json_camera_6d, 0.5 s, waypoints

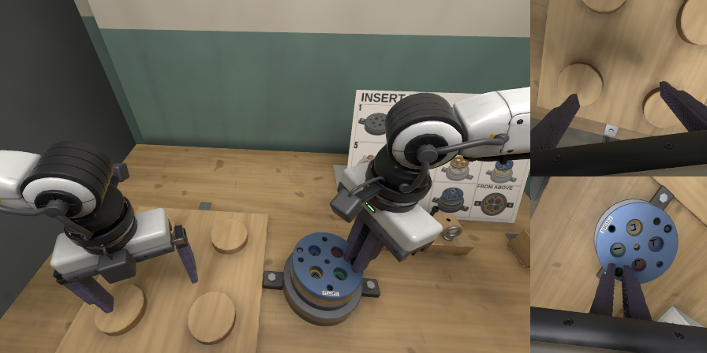R 156 143 428, 0 73 68, -39 -63 67, 12. L -194 191 426, 0 73 68, 94 -24 26, 128. Base. Camera 502, 0 -73 -68
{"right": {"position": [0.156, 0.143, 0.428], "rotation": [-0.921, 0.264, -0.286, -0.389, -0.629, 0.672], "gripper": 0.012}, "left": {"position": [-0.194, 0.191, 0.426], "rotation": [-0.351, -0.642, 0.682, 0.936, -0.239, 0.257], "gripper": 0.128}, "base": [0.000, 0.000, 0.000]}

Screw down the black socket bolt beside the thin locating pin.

{"right": {"position": [0.156, 0.143, 0.428], "rotation": [-1.000, -0.014, 0.011, 0.017, -0.683, 0.730], "gripper": 0.027}, "left": {"position": [-0.194, 0.191, 0.427], "rotation": [-0.344, -0.641, 0.686, 0.939, -0.235, 0.252], "gripper": 0.128}, "base": [0.000, 0.000, 0.000]}
